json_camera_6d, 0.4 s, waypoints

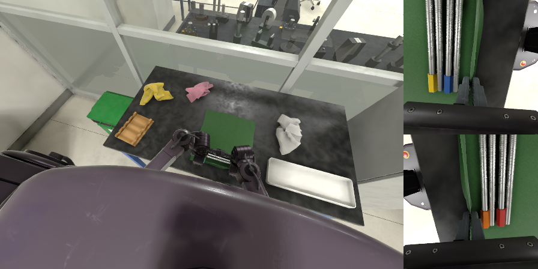R 151 172 753, -1 46 89, 31 -84 44, 3. L 0 128 776, 1 47 88, -31 84 -44, 6. Base. Head 15 62. Camera 1559, 0 -47 -88
{"right": {"position": [0.151, 0.172, 0.753], "rotation": [-0.950, -0.277, 0.140, 0.311, -0.841, 0.443], "gripper": 0.003}, "left": {"position": [0.000, 0.128, 0.776], "rotation": [0.950, 0.273, -0.150, -0.311, 0.841, -0.442], "gripper": 0.006}, "base": [0.000, 0.000, 0.000], "head": [0.261, 1.082]}

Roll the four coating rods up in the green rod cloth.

{"right": {"position": [0.151, 0.173, 0.756], "rotation": [-0.950, -0.274, 0.148, 0.311, -0.842, 0.442], "gripper": 0.000}, "left": {"position": [0.000, 0.128, 0.778], "rotation": [0.950, 0.274, -0.149, -0.312, 0.840, -0.444], "gripper": 0.000}, "base": [0.000, 0.000, 0.000], "head": [0.261, 1.082]}
